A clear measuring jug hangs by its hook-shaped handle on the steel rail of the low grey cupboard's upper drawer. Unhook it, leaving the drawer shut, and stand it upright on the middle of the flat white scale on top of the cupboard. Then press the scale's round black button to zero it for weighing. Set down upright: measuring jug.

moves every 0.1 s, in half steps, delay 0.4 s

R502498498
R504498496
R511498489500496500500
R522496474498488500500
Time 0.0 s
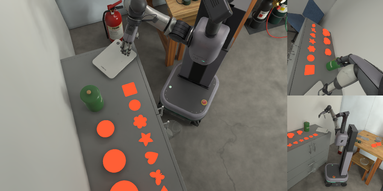C568 R483766418500600500455500411080t513490603i518589604m503590605r489590602e483779486

R540494455494478497500
R562490437490468495500
R583488421489460491500
R607488405487452487500
R630488395484446480500e516452459
R653488387482442472500e520446452
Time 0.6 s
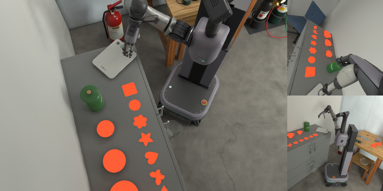C568 R486766415500600499460499408080t513490603i518589604m503590605r489590602e483778485

R673486385479442464500e525444444
R689486384480444454500e528446432
R699484385479448446500e533448423
R703482386480456436500e538452413
R701482386482468428500e540458407
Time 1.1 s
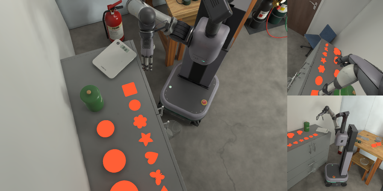C568 R508764396512599492492493401080t513490603i518589604m503590605r489590602e485769477

R689482384485480422500e547464402
R674488379489496421500e551470398
R650498373495510421500e556478395
R626516367501526424500e560486395
R601538364506540430500e563496397
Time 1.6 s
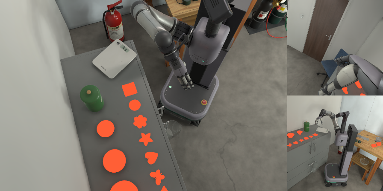C568 R548760372550586490521476405080t513490603i518589604m503590605r489590602e493758461

R576562366511552441500e565504399
R554586372516560451500e567510406
R534608387523564464500e568516412
R519626403526566474500e567520420
R507636424528566484500e565524428
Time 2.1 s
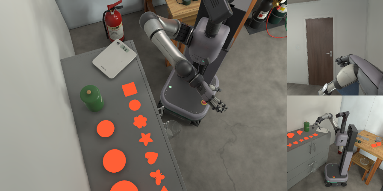C568 R580759347586548482499467406080t513490603i518589604m503590605r489590602e504754440

R499638444529562493500e562524435
R493634465528556501500e557524445
R492622481526550504500e550522454
R491606493523542508500e543520464
R490584501519534508500e537518473
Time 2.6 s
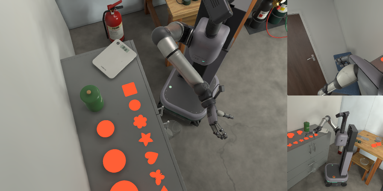C568 R587780323581531451452486413080t513490603i518589604m503590605r489590602e517757422

R492562503515524507500e526512482
R495540506510514505500e517508489
Re509504493
R500508502
hold
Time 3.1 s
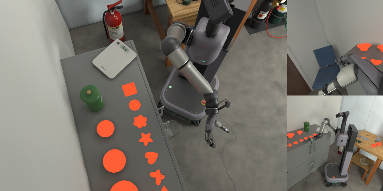C568 R585805318560542433426499433080t513490603i518589604m503590605r489590602e527761413

hold
hold
R502502500
R502510500e502512500
R502524502e502526500
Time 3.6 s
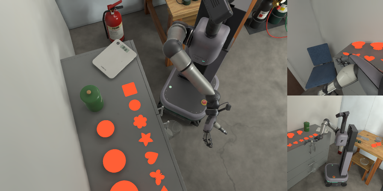C568 R584810318555547431422500438080t513490603i518589604m503590605r489590602e529762411

R500540502e502542502
R500552502e500552500
R500564500e500560496
R500566500e501562494
R502564500e500560496
R502558500e500556498
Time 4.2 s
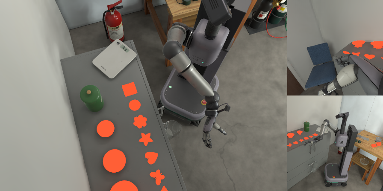C568 R584814318555547431422500438080t513490603i518589604m503590605r489590602e529766411

R502552502e502554500
R500550502e500554500
R500550502e500554500
R500550500e500554500
R502552500e502554500
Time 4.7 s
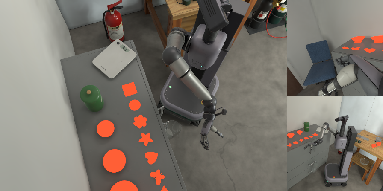C568 R584828318555547431422500438080t513490603i518589604m503590605r489590602e529778411

R502552500e502554500
R502554500e502556500
R500554500e500556500
R500554500e500556500
R500546502e500552502
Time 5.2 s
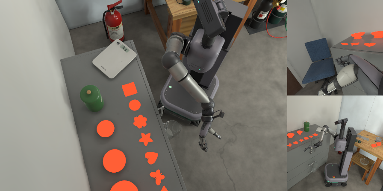C568 R584838318555547431422500438080t513490603i518589604m503590605r489590602e529789411

R500532502e500540504
R502516502e500524504
Re502510502
hold
hold
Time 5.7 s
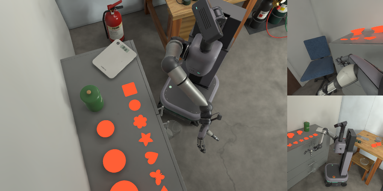C568 R584849318555547431422500438080t513490603i518589604m503590605r489590602e529800411

R500504502500502500500t500501500i500499500m500499500r500499500
R495516512500508502500t500509501i500491501m500491500r500491500
R488532523502514502500t500511501i500487501m500488500r500488500
R481552536502524502500t500515501i500486501m500488500r500488500
R474568548502532500500t500513500i500488500m500488500r500488500
R467586559500540500500t500511500i500490500m500488500r500488500
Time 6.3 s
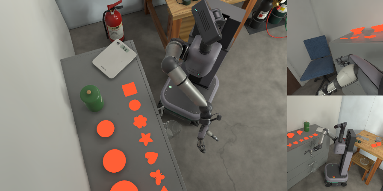C568 R584850318555546431422500438080t513490603i518589604m503590605r489590602e529803412

R464596567500544502500i500497500m500497500r500493500
R461602571500546502500t500503500i500498500m500498500r500498500
R459604573502546502500t500505500i500497500m500498500r500498500
R459604573502548502500t501515498i500491499m500494499e522562458
R459606573502548502500t500502500i500498500m500499500e514580453
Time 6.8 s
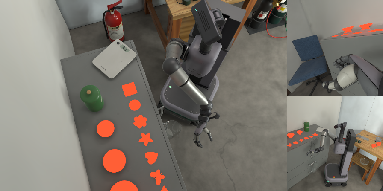C568 R579861325542547423412500452050t513508605i518570606m503572605r490572602e532804410

R459606573502548502500t500497500i500501500m500499500e514588455
R459606573502548502500i500504500
R459606573500548502500
R461604571500548502500
R461606571502548502500
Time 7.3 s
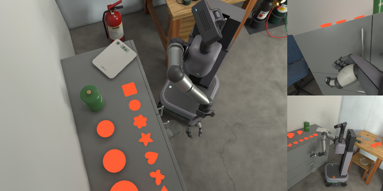C568 R570883339514548414401499483033t513519604i518563605m503567605r490567602e537814403

R460606571502548502500
R460606571502548502500
R460606569502548502500
R460606569502548502500
R460606569502548500500
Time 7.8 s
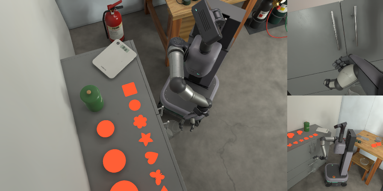C568 R560904354484549414401498517042t513512604i518567605m503567605r490567602e542832396

R458604568502548500500
R460600567502546500500
R465588559500540502500
R469574549500534502500
R476558538500528500500
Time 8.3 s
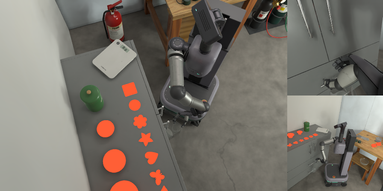C568 R551926368456549425413497549042t513512604i518567605m503567605r490567602e544853395

R481544528502522500500
R488528517
hold
hold
R500500502
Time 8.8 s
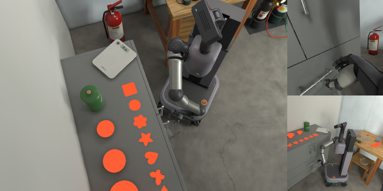C568 R543944380436549440430496571042t513512604i518567605m503567605r490567602e543870398

hold
hold
hold
Re485514507
Rt500502500i500499500m500498500r500498500e479524510
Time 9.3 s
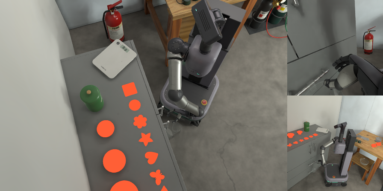C568 R541948383433549444434495575042t513512604i518567605m503567605r490567602e542873400

R498512498t500506500i500495500m500495500r500495500
R494530495498502500500r500495500
R490548495i500495500m500495500r500495500
R489560493t500504500i500495500m500495500r500495500
R487566493498500500500t500504500i500495500m500495500r500495500
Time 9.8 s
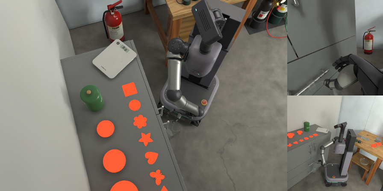C568 R542948383433550444434495575041t513513604i518566605m503566605r490566602e541875400

R485564493i500496500m500495500r500495500
R484556495t500504500i500495500m500495500r500495500
R486546497t500504500i500495500m500495500r500495500e508538527
R492532497t500504500i500495500m500495500r500495500
Rt500504500i500495500m500495500r500494500
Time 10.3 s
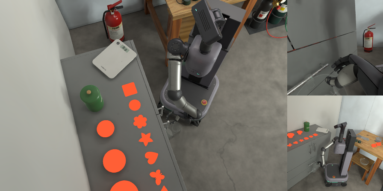C568 R539958381433549445435496576026t513520604i518558605m503558605r490558602e542882404

R498506500t500504500i500495500m500495500r500494500
Rt500505500i500495500m500495500r500494500
Rt500505500i500495500m500495500r500494500
Rt500505500i500495500m500495500r500494500
Rt499505500i500495500m500495500
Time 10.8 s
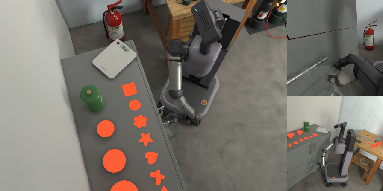C568 R537966381433549444435496576014t513525605i518551605m504551605r490550602e545889409

Rt499505500i500495500m500496500
Rm500499500
Rt501512495i499493497m500497498r500497500
Rt503522490i499488494m500494496
Rt504527486i499485492m501491495
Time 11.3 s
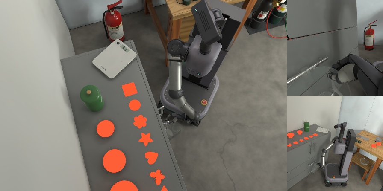C568 R537966381433549444435496576001t513531605i518545606m503544606r490542603e545889409

R502494500r501494497
R504480502t504527486i498485492m501491495
R508460503
R512436503r501496498
R516418505m500492496
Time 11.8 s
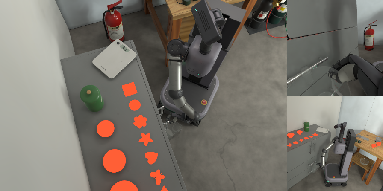C568 R537966381433549444435496576000t512534604i517543605m504543605r489541603e545889409

R516408505
R518404506
R518402506e479432470
R522402506500498500500e491422469
R532402503500488496500e505414468
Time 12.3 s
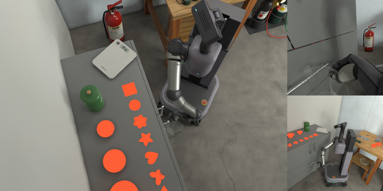C568 R539956381433549444434496575000t513533604i518543605m504543605r489539602e541883405

R542406500503478494500e510414473
R551414495503472492500e518418478
R551426495503470492500
R545440494503472492500
R535454495503478494500
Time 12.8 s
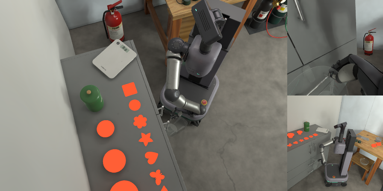C568 R544936382436550442432497573000t513533604i518543605m505543605r489539602e537869398

hold
hold
R502496500500498500500
hold
hold
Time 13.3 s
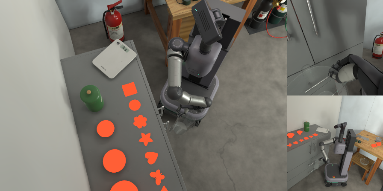C568 R553923381451555433419499559000t513533604i518543605m505543605r489539602e539855395

R500498500
R500494500e500494500
R500482500498500500500e500484500
R502468500e500468500
R502452500e500454500
R502438500e498442500
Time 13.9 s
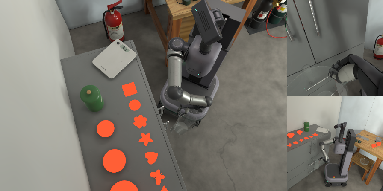C568 R554922381452555432418499558000t513533604i518543605m505543605r489539602e540854395

R500432500e496436500
R500432502t505527486i498485493r501495498e496436500
R500438502e498440500
R500442500e500444500
R500444500e500444500
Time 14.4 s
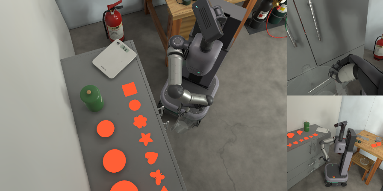C568 R554915381452555432418500557000t513533604i518543605m505543605r489539602e540847395

R500444500e500444500
R502446500e502446500
R502444500e500444500
R502442500e500444500
R500444502e500444500
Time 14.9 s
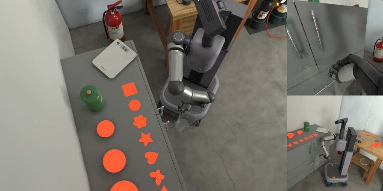C568 R554903381452555432418500558000t514533604i518543605m505543605r489538602e539835395

R500452502r502495497e502450500
R500466500e504462500
R502482500
hold
Rr501496498
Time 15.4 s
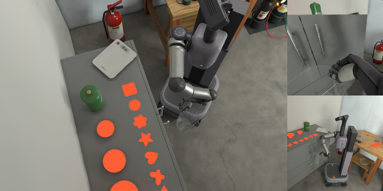C568 R554891381452555432418500558000t514533604i518543605m505543605r489538602e539823395

hold
hold
R496478498500494500500
R495456491500486500500
R489426485500476498500
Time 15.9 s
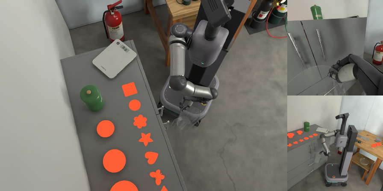C568 R554887381452555432418500558000t514533604i518543605m505542605r490538602e540819395

R488404481502468498500e483382507
R482382478502462498500e486346519
R480368476502458500500e489324537
R480360474502456500500e475322560
R478358472502454500500e464328583
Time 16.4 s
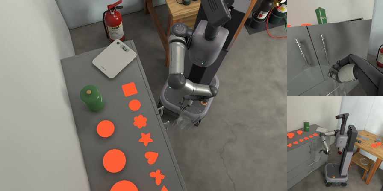C568 R553880379458556428414500550000t514533604i518543605m505542605r490538602e538813395

R480358472502454500500e450340604
R480356472502454498500e431362620
R480356472502454498500
R478356472502452498500
R476356472502452500500e379458644
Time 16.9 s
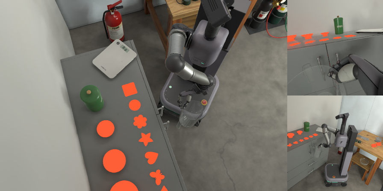C568 R550854373482557420402500522000t514533604i518543605m505542605r490538602e533780403

R472358475502452500500e376486646
R459360484502454500500e378512652
R444368495502456498500
R424384515502462498500
R406404536502468498500e394592647
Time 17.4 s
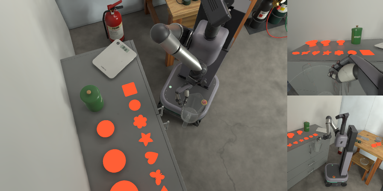C568 R546825367509560420401501489000t514533604i518543605m505542605r490538602e515758429

R393434555504476500500e403618636
R385460568504484500500e417640623
R383482576504492500500e438648613
R382494580504496500500e460650607
R384500582
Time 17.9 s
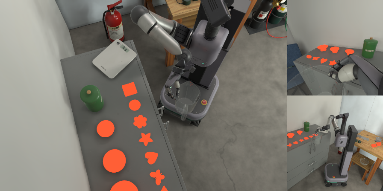C568 R533801369531561427407502462000t514533604i518543605m505542605r490538602e491765460

R384502584504500498500
R384502584504500498500
R384504584506500499500
R384504582e527600557
R386504582506500501500e528584545
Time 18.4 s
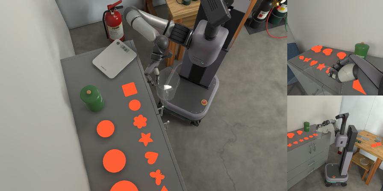C568 R509798385535563430410503457000t514533604i518543605m505542605r490538602e479794484

R384502582
R384502582504500500500
R384502582504498500500
R384504582
R386502582506500501500
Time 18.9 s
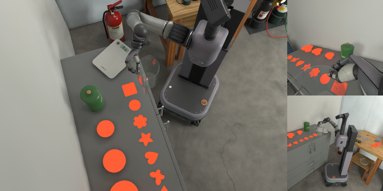C568 R484798402536565433410505457000t514533604i518543605m505542605r490538602e482818497

R386502582
R386500582506500499500
R391502578
R401504571
R416508559504500500500
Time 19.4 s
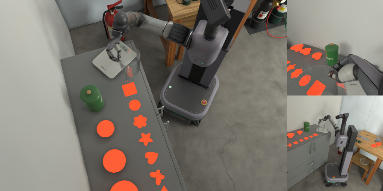C568 R460799419536566434410506457000t514533604i518543605m505542605r490538602e486828501

R442516541
R464524525
R485520511
hold
R500502500
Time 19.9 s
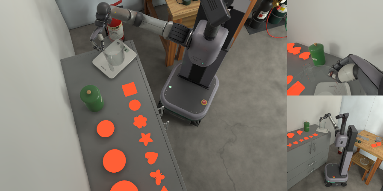C568 R439800434537568436410508457000t514533604i518543605m505542605r490538602e486826501

hold
hold
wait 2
R504496498
hold
hold
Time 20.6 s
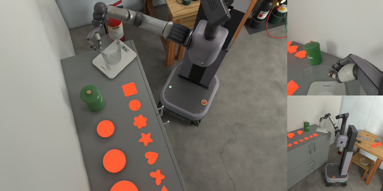C568 R436804437536568437410508457000t514533604i518543605m505542605r490538602e486827501

hold
R502512496500500502500e507506509
R502528496500500504500e513516513
R502536496499500506500
R504534496499500506500
R502522498
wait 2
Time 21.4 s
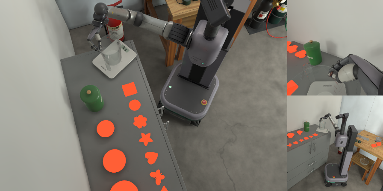C568 R436805436535569437410507457000t514533604i518543605m505543605r490538602e487828502

hold
R502500498500500500500t502521490i498488494m499494497r501497498
R502498498t500507497i499496498m500498499r500499499
Rt500499500i501501500m500501500r500501500
R500498498t501498500i503502500m501502500r500503500
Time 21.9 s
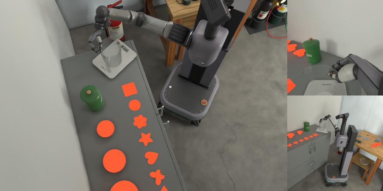C568 R436810436533569436410504457000t514534604i518543605m505542605r490538602e489831503

Rt501497500i502503500m501504500r500504500
Rt500497500i501504500m501505500r500505500
Rt499488500i501513500m500513500r500519502
R502496498t499490500i500513500r500517501
R502480498i500510500m499510500r500512500
